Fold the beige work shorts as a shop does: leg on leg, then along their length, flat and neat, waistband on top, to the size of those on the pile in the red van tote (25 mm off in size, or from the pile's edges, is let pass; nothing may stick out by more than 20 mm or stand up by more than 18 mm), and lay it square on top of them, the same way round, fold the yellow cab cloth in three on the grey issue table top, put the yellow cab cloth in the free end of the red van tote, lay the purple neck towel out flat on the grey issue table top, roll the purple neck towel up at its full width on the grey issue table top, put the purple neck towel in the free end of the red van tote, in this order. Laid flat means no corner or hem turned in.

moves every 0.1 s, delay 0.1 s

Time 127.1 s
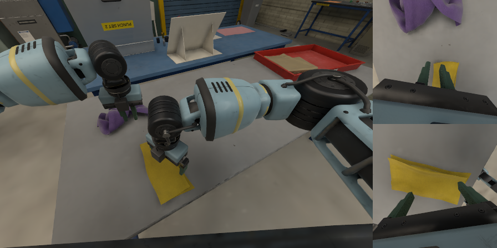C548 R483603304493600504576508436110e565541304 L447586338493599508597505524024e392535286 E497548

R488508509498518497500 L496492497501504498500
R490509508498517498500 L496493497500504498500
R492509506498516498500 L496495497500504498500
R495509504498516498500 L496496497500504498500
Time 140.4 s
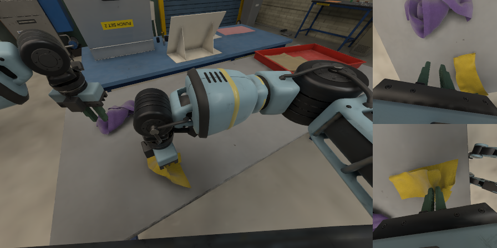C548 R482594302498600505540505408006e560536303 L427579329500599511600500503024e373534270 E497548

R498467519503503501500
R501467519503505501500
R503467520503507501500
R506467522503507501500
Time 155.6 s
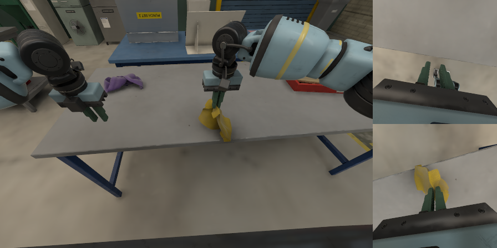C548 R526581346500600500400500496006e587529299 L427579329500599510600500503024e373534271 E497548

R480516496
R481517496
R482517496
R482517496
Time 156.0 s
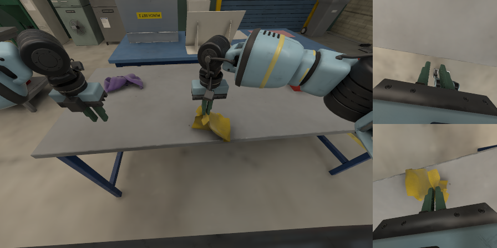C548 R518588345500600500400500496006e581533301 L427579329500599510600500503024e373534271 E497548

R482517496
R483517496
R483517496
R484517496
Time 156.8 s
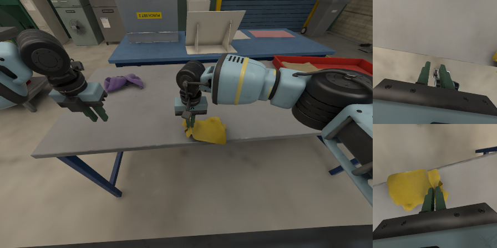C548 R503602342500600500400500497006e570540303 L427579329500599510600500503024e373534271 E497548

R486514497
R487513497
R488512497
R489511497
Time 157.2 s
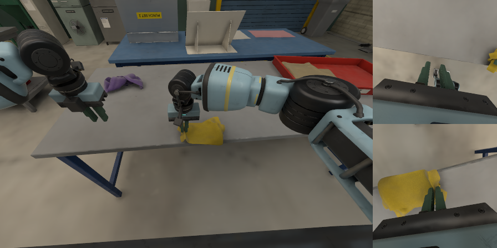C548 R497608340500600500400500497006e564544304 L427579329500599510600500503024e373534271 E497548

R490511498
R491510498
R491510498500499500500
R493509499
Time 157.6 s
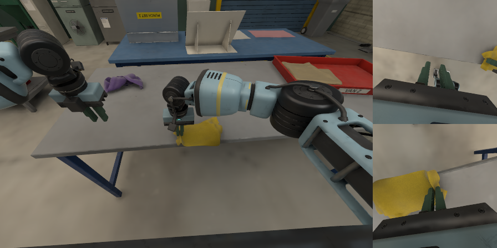C548 R492613339500600500400500497006e560546303 L427579329500599510600500503024e373534270 E497548

R494507499
R497504499
hold
hold
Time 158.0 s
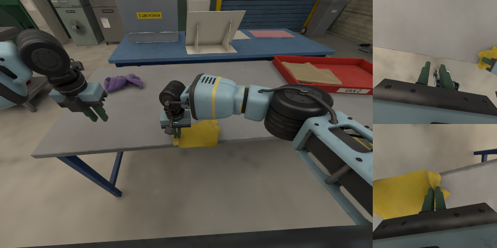C548 R490616339500600500400500496006e557548303 L427579329500599510600500503024e373534271 E497548

hold
R499502500
R498503500
R498504500
R498504500
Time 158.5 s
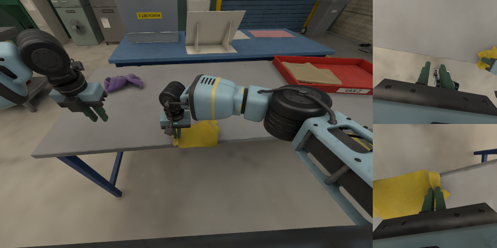C548 R490617339500600500400500496006e557549303 L427579329500599510600500503024e373534271 E497548

R498504500
R498504500
hold
hold
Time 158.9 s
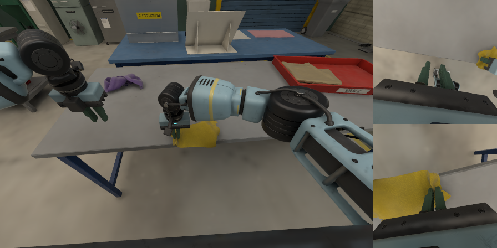C548 R489617339500600500400500496006e556549303 L427579330500599511600500503024e373534271 E497548

hold
R497503499500500501540
R494503499500500501540
R492503499499500500540
R493503499499500500530
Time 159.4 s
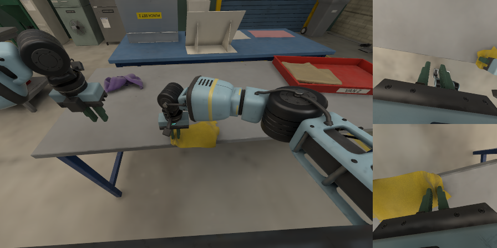C548 R488617339500600501400500496021e555549303 L427579330500599510600500503024e373534271 E497548

R493503499500500500500
R494503500
R496502500
hold
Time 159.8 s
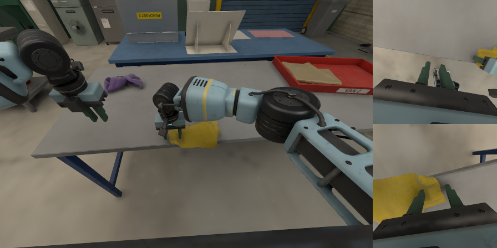C548 R485617339500600501400500496051e551549303 L427579330500599511600500503024e373534271 E497548

hold
R499503499
R499501499
R500494499
R501486500
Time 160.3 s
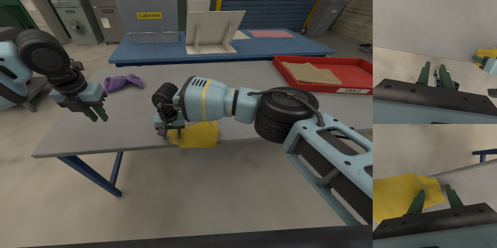C548 R484617339500600500400500496051e551549303 L427579329500599511600500503024e373534271 E497548

R502478500
R504474500500499500500
R508474500500497500500
R511475499500495500500
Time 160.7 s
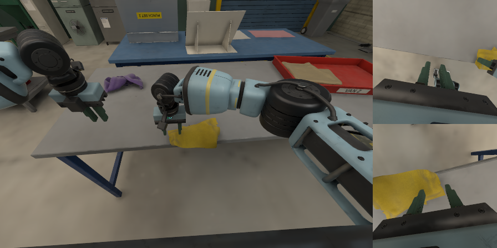C548 R486608339500600500400500495051e553545303 L427579329500599511600500503024e373534271 E497548

R514477497499494500500
R517479497499494500500e518485501
R519482496500495500500
R520485495500495500500
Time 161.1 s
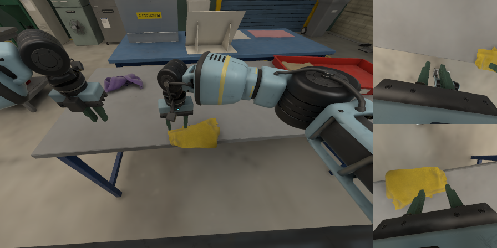C548 R492598338500600500401500486051e560539304 L427579329500599510600500503024e373534270 E497548

R518490495500495500500
R515494497
R509497498499498499500
hold
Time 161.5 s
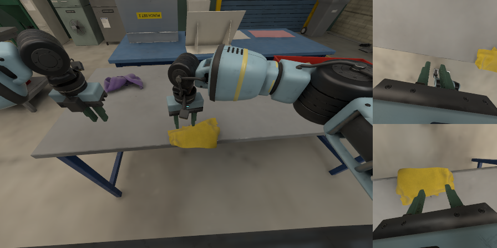C548 R499594336500600501402500481051e569536303 L427579329500599510600500503024e373534271 E497548

R499500500500500500500
hold
hold
B501500500
B508497500
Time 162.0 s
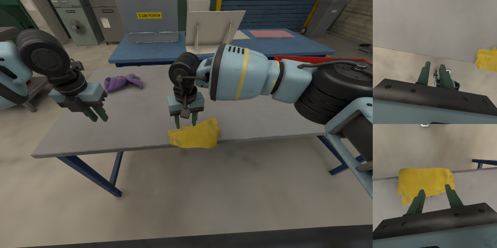C548 R499594336500600500402500480051e569536303 L427579329500599510600500503024e373534270 E497548

B521491500
B535485500
B546480499
B551478499
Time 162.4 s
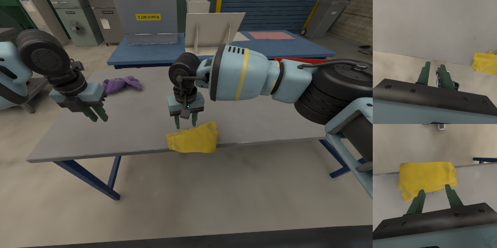C548 R499594336500600501402500480051e570536304 L427579330500599511600500503024e374535272 E497548

B551478500
R500500499 B545481500
B535486500
B520492500
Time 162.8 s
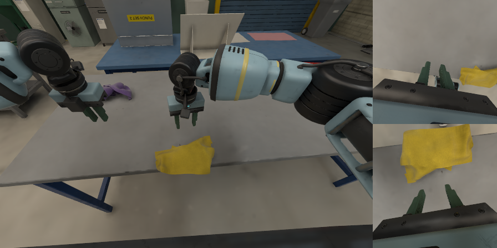C548 R499594335500600500402500480051e569536303 L427579329500599510600500503024e373534270 E497548

hold
hold
hold
hold
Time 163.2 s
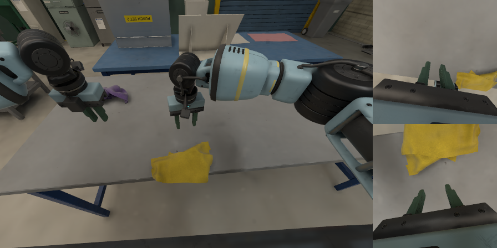C548 R499594336500600500402500480051e569536303 L427579330500599510600500503024e373534271 E497548

hold
hold
hold
R504502496501501500482 L507504497500500500508
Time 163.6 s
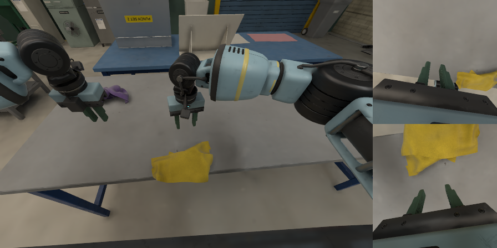C548 R499594336500600500402500480051e569536303 L427579329500599510600500503024e373534270 E497548

R509504493501502500500 L516510495
R514506489501502500500 L524514492
R516507487501503500500 L528516490
R518508485502503501500 L531519488500499500500
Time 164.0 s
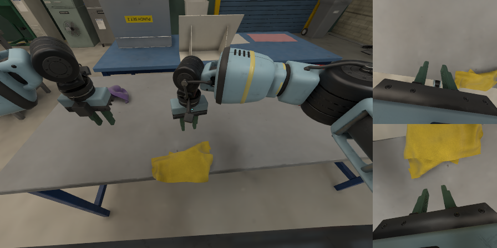C548 R503596333500600502402500482033e574536303 L433583327500599510600500503032e375536273 E497548

R519509484502503501500 L533521487
R521509483502504500500 L535521487e517506516
R521509483502504500500 L537522487e519506517
R521509483502504500500 L536522487e521508517
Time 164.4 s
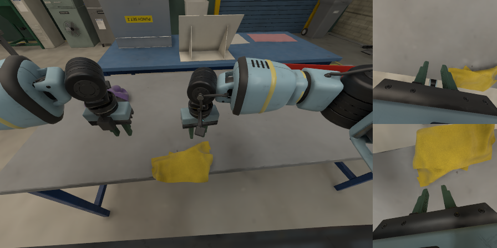C548 R511599326500600505401500488033e584537300 L447591322499599510600500505032e381539278 E497548

R520509483502504500500 L535521487
R519508485502503501500 L532519488500499499500
R517507486501503501500 L529518489
R514506489501503500500 L524515491
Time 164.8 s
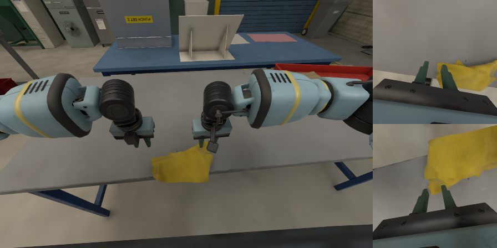C548 R519603319499600509400500493033e594539297 L461600317499599510600500505032e390543285 E497548

R510505491 L518511493
R505503495500501500500 L510507497
R502501498
hold
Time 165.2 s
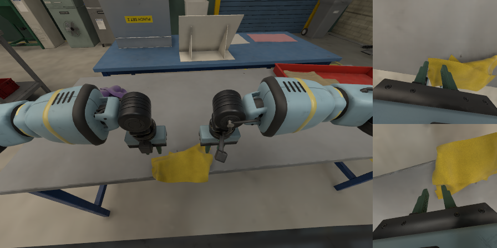C548 R524605315499600510400500496033e599540295 L469605314500599510600500505032e396547289 E497548

hold
L500499500
hold
L500499499
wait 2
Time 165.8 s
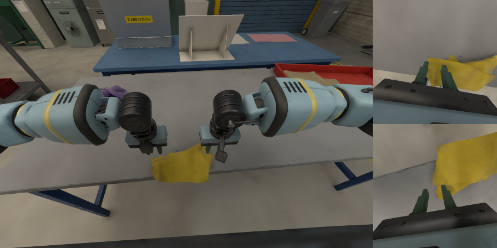C548 R524605315499600510400500496033e599540295 L470605314500599510600500505032e396547289 E497548

hold
R500503500500500500494 L500503499
R500506499 L500506499
R499509498 L500509498
R499510498 L499510498
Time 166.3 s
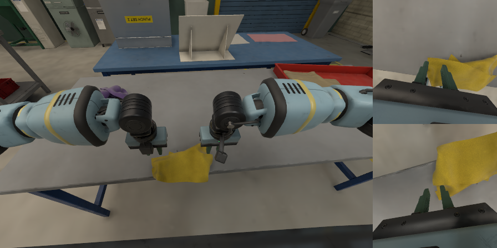C548 R524607315500600510400500496027e599540295 L470606313500599510600500505032e396547289 E497548

R499511497 L499511497
R499512497 L499512497e500503500
R499512497e498504501 L499513497
R499512497 L499512497
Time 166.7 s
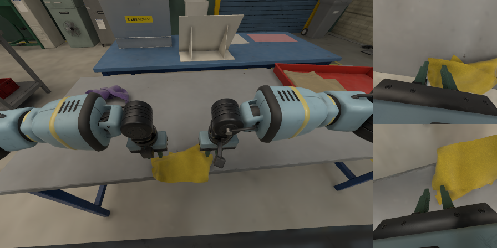C548 R523611314500600510400500496027e598543295 L469611312500599510600500506032e396549288 E497548

R499511498 L499512497
R499511498 L500512497
R499509498 L500509498
R499507498 L500506499
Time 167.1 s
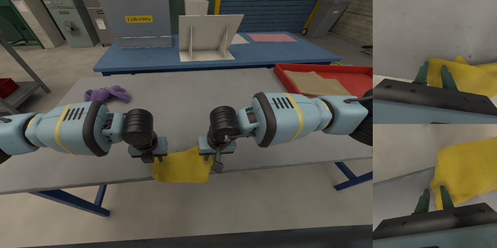C548 R523616313500600510400500496027e598545295 L469616311500599510600500506032e395552288 E497548

R500504499 L500504499
hold
hold
hold
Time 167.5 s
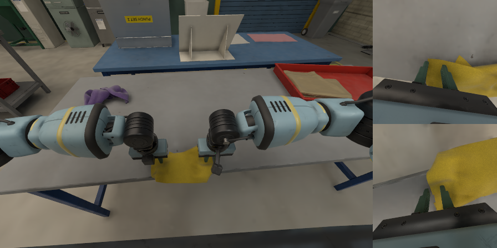C548 R523618313499600510400500496027e597546296 L469618311500599511600499506032e395553288 E497548

R500500500501500494500 L500501500499500499500
R501500500501500489500 L500501500499500497500
R500499500501500486500 L500501500500500495500
R500499500501500486500 L500501500501500495500
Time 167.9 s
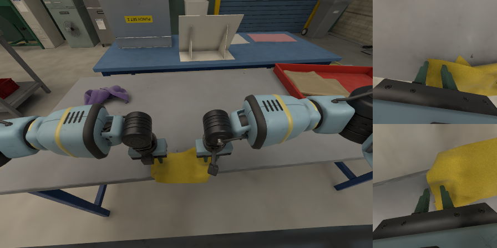C548 R523617312509599511401510496027e593545297 L469618311503599510600497506032e395553287 E497548

hold
R501501501500500497500
hold
hold
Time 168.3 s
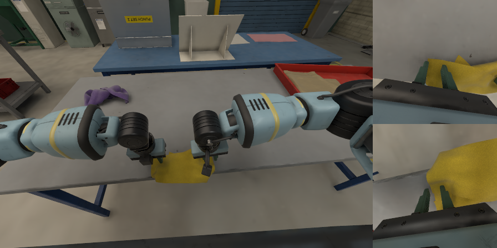C548 R523617313519598511402519496027e587544300 L469618311506599511600493506032e392554286 E497548

R500502500500500499497 L501501500500500500497
L502502500
R500502500500500500497 L502502501500500500497
R499502500 L502501501
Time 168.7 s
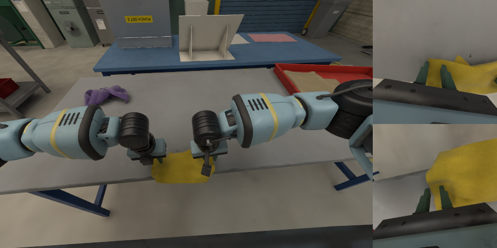C548 R522617312519598511402520496021e586544300 L469618311506599511600493506026e393554286 E497548

R499502500500500500497 L502501501500500500497
R499502500
R499501500500500499497 L501501500500500500497
L502501500
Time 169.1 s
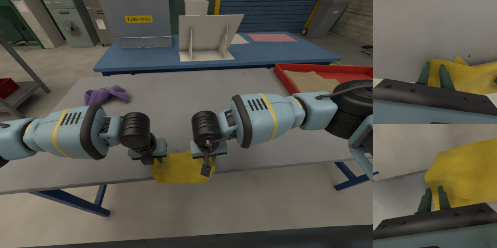C548 R522617312519598511402519496015e586544300 L470618311506599511600494506021e393554286 E497548

R499501500500500500497 L502501500500500500497
R499502500 L502501501
R498501500500500500497 L502501501500500501497
hold
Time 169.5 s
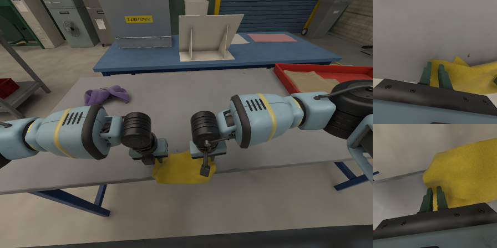C548 R521617312519598511402520496006e585544300 L471618311506599511600494506015e394554287 E497548

R499501500500500500497 L501501500500500500497
R499501500 L502501500
R498500500 L502501500500500500497
L502501500
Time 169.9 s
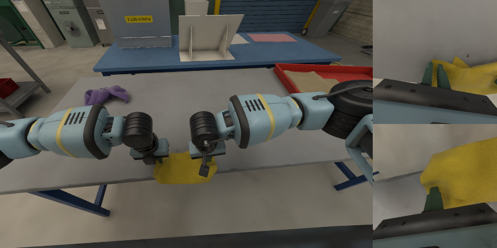C548 R521617312519597511402520496000e585544300 L471618311505599511600494506008e395554287 E497548

R499501500 L501501500500500501497
R499501500 L501501500
hold
hold
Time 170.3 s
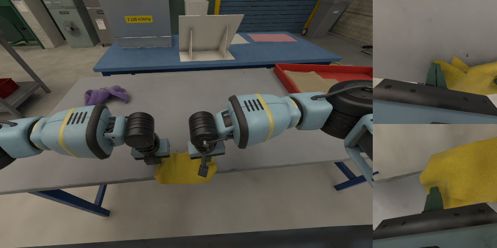C548 R520617312519597511402520496000e584544301 L472618311504599511600495506000e396554288 E497548

hold
R501501501499500502500
R503501501499500503500
R506501500500500505500
R507501500500500506500
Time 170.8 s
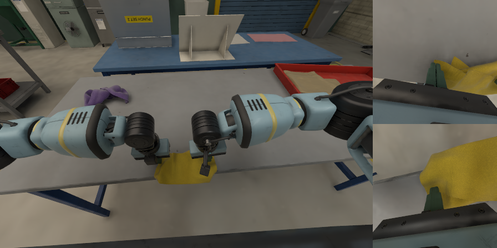C548 R521617312516598510401517496000e586545300 L472618311504599511600495506000e396554288 E497548

R507501501500500506500
R507500501500500506500e519499493
R507500500499500507500e520498492
R507500500499500506500
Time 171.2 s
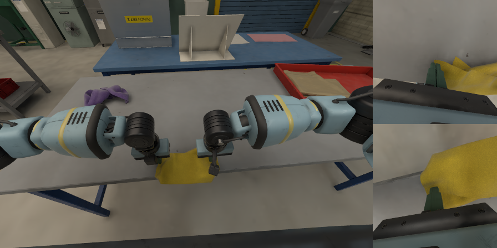C548 R524618313507599511400507496000e594545297 L472618311504599511600495506000e396554288 E497548

R506501500500500505500
R504501501500500504500
hold
R501500500
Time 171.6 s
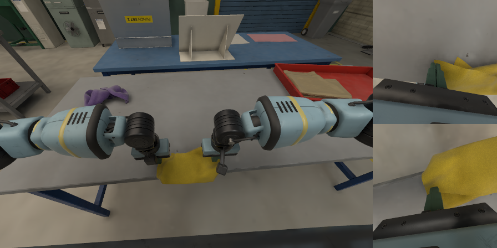C548 R526618313500599510400500496000e600545294 L472618311504599511600495506000e396554288 E497548

hold
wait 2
R500496501
R500491502
R500491502
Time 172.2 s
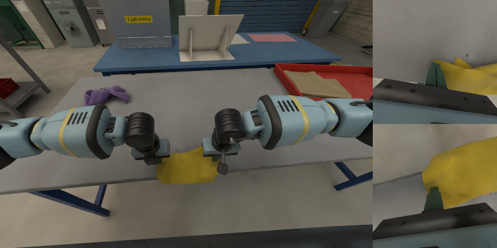C548 R527617313500599510400500496000e601545294 L472618311504599511600495506000e396554288 E497548

R500495504
R501498510
R502499515
R502500516
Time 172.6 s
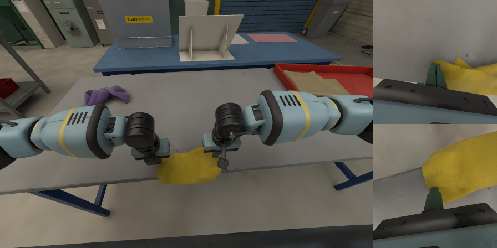C548 R527614316500599510400500496000e601544294 L472618311504599511600495506000e396554288 E497548

R501501514
R501503509
R500506504
R500508501
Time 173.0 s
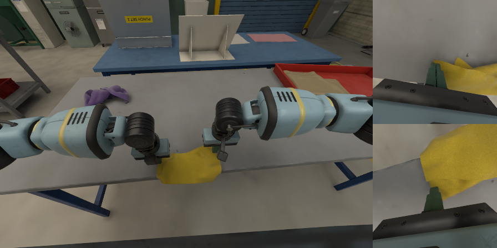C548 R528615321500600510400500496000e600544294 L472618311504599511600495506000e396554288 E497548

R500508500
R499506501
R498503501
R496501501
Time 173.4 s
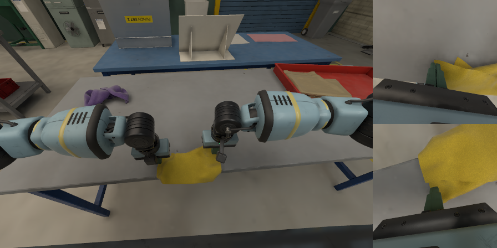C548 R527618321500599510400500496000e600546294 L472618311504599511600495506000e396554288 E497548

R493501501
R490501501
R488501500
R486501500
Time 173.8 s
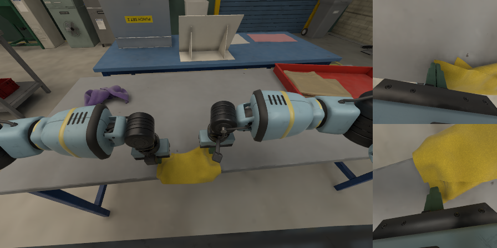C548 R524618321500599510400500496000e597546296 L472618311504599511600495506000e396554288 E497548

R485501500e486498506
R486501500
R487501499
R489501500
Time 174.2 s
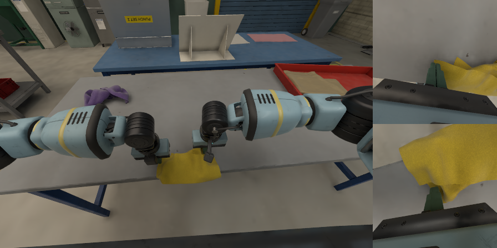C548 R518618321500599510400500496000e592546298 L472618311504599511600495506000e396554288 E497548

R491500500
R494500500
R497498500
R500492500
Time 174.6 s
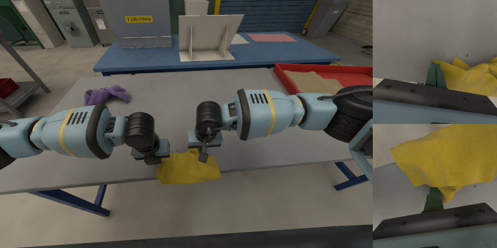C548 R515618321500600510400500496000e588546299 L472618311504599511600495506000e396554288 E497548

R501486500
R501484499
R502485498
R505488497
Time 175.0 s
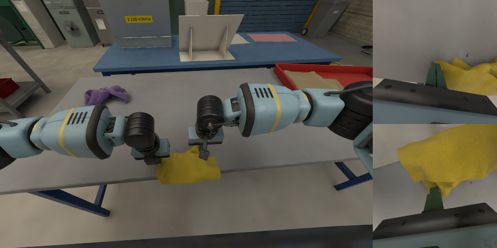C548 R515612321500599510400500496000e589544299 L472618311504599511600495506000e396554288 E497548

R508490495
R511492493
R515493491
R517494489
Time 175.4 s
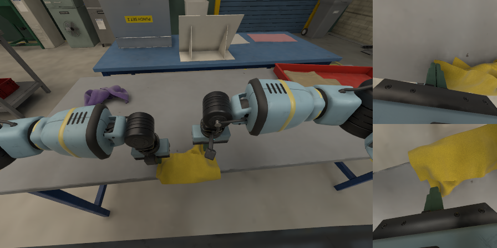C548 R519608318500599510400500496000e593542298 L472618311504599511600495506000e396554288 E497548

R518495489
R512497493
hold
hold
